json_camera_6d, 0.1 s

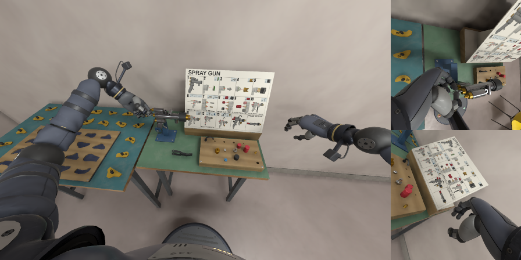R 419 11 561, 4 31 95, -51 -81 28, 30, tips 15 24 125, 24 69 126, 6 69 125, -10 40 66, -22 39 59. L -194 -62 568, 71 70 -8, -8 -3 -100, 0, tips 18 -36 107, 19 -55 108, 7 -44 67, -10 -41 60, -22 -41 54. Base. Camera 1395, 0 -67 -74
{"right": {"position": [0.419, 0.011, 0.561], "rotation": [-0.858, 0.499, -0.125, -0.513, -0.810, 0.284], "gripper": 0.030, "thumb": [0.015, 0.024, 0.125], "index": [0.024, 0.069, 0.126], "middle": [0.006, 0.069, 0.125], "ring": [-0.010, 0.040, 0.066], "little": [-0.022, 0.039, 0.059]}, "left": {"position": [-0.194, -0.062, 0.568], "rotation": [0.703, -0.711, -0.036, -0.081, -0.030, -0.996], "gripper": 0.000, "thumb": [0.018, -0.036, 0.107], "index": [0.019, -0.055, 0.108], "middle": [0.007, -0.044, 0.067], "ring": [-0.010, -0.041, 0.060], "little": [-0.022, -0.041, 0.054]}, "base": [0.000, 0.000, 0.000]}

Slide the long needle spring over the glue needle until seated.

{"right": {"position": [0.419, 0.011, 0.561], "rotation": [-0.858, 0.499, -0.125, -0.513, -0.810, 0.284], "gripper": 0.030, "thumb": [0.015, 0.024, 0.125], "index": [0.023, 0.070, 0.126], "middle": [0.006, 0.069, 0.125], "ring": [-0.010, 0.040, 0.066], "little": [-0.021, 0.039, 0.060]}, "left": {"position": [-0.191, -0.062, 0.567], "rotation": [0.703, -0.710, -0.036, -0.081, -0.029, -0.996], "gripper": 0.000, "thumb": [0.018, -0.039, 0.106], "index": [0.019, -0.052, 0.106], "middle": [0.007, -0.044, 0.068], "ring": [-0.010, -0.041, 0.060], "little": [-0.021, -0.041, 0.054]}, "base": [0.000, 0.000, 0.000]}
